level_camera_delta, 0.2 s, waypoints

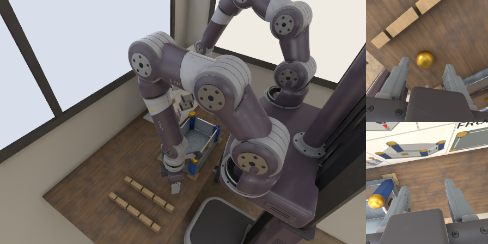R 111 605 851, 0 100 0, 52 0 85, 58. L 0 705 390, 0 100 0, -21 0 98, 58. Base. Camera 756, 3 70 71, 100 -5 0

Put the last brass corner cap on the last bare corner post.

R500500500 L501515498 B500500500
